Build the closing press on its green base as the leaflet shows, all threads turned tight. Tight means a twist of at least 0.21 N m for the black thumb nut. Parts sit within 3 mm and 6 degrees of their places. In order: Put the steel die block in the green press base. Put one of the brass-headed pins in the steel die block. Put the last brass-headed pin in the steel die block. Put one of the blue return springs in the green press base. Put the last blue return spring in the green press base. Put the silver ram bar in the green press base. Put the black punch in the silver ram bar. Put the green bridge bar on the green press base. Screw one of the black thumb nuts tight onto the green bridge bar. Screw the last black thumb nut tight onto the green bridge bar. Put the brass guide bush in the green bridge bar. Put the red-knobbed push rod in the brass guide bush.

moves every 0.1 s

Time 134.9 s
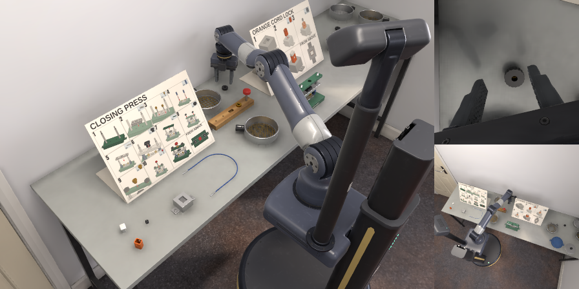C545 R505754614499600501596501473054e544684539

R502502496
R504508490
R504512489
R502514494
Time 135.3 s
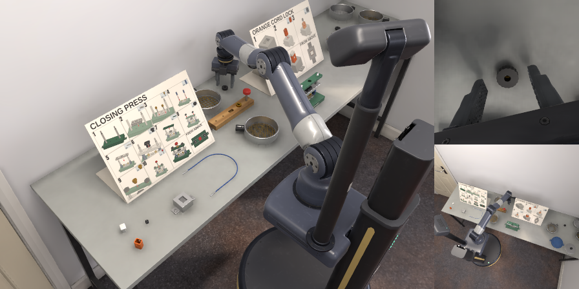C545 R506758611499600501596501473054e545680537

R501512498
R501507499
R501502499
R500501499
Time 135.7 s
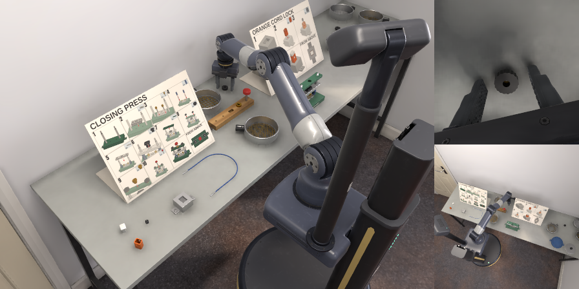C545 R506761611499600501596501473054e544680538

hold
hold
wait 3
R502498499
hold
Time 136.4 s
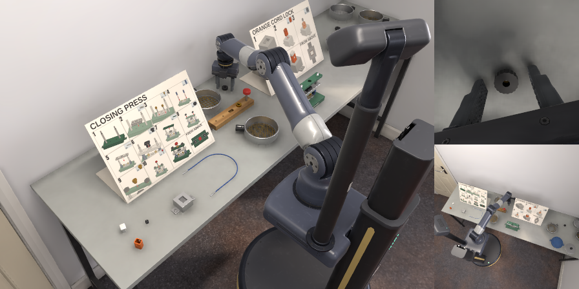C545 R506761611499600501596501473054e544680538

hold
hold
R500500500500500500492
hold
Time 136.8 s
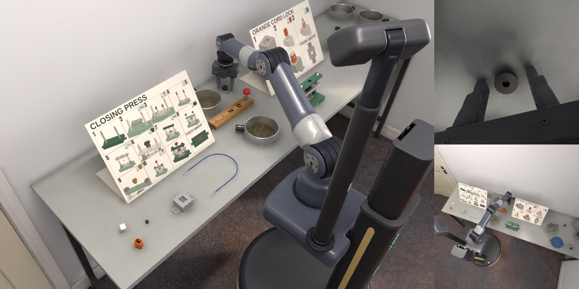C545 R506762611499600500596501473046e544680538

R501499499500500500492
hold
R500499499500500501492
hold
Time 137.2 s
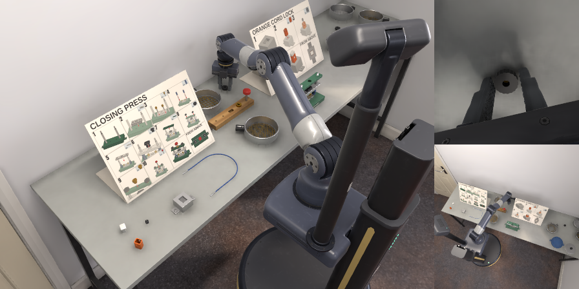C545 R506762611499600500596501473033e545680538

R501499500500500500492
hold
R501499499500500500492
hold
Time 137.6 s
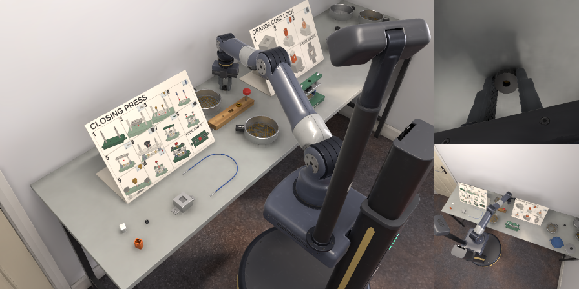C545 R506761611499600500596501473026e545680538

R500499499500500500492
hold
R500494499
R500483498
R498471493
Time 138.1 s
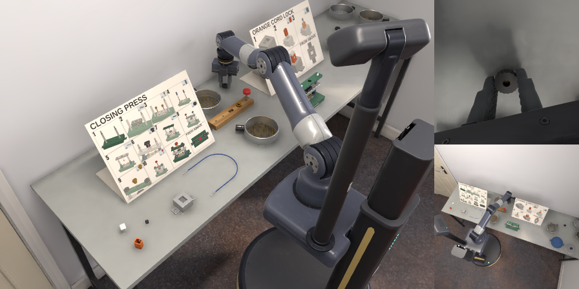C545 R506757610499600500596501473026e545679537

R495461485501500500500
R502459481505501502500
R517462480510501504500
R531467481514501505500
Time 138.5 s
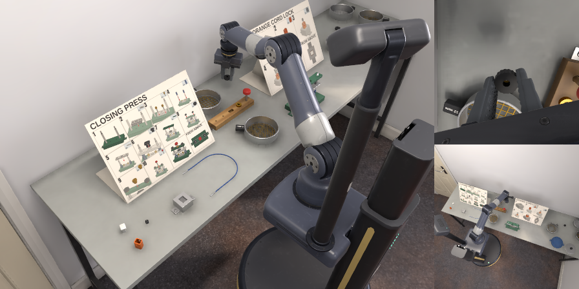C545 R509740603495599511596508472026e549661526

R538472483516501506500
R542474484516502506500
R545477484514502505500
R545479483511502505500
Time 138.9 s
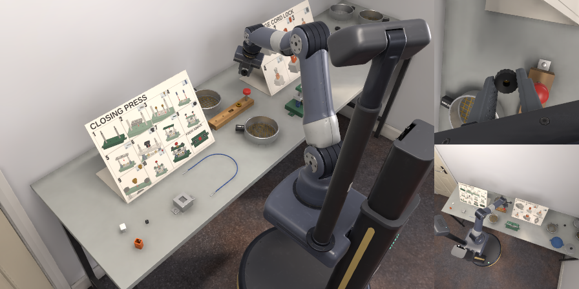C545 R528729596488593534594522473026e564641507

R546479482508503504500
R546482481504504502500
R547484480500504501500
R549487479494505500500
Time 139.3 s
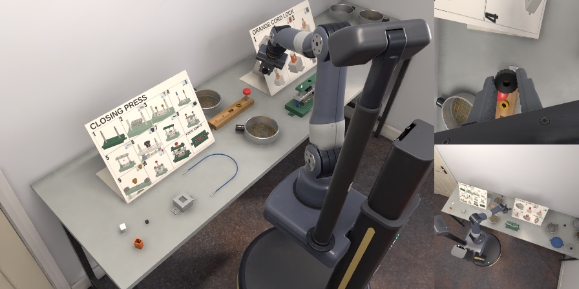C545 R548722587486591539591527469026e575633491

R549490478489505498500
R546493479485505496500
R543494479483506495500
R542497479482506495500
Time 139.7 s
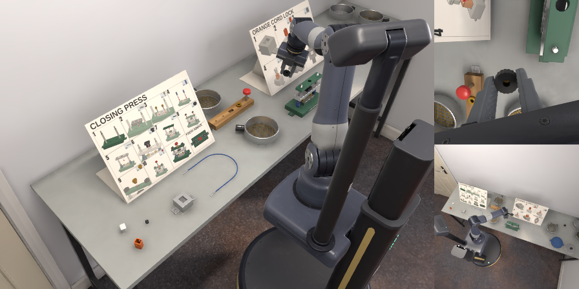C545 R568719577493598519589515457026e580631487

R541502480482506495500
R534508483485505495500
R520514490491503496500
R510515495495501498500
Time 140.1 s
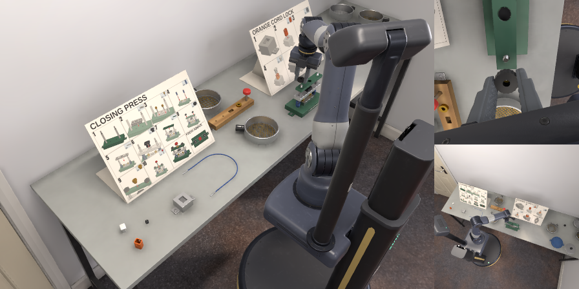C545 R580723571499600501586502450026e582632491

R504511498498500499500
hold
R499501500
hold
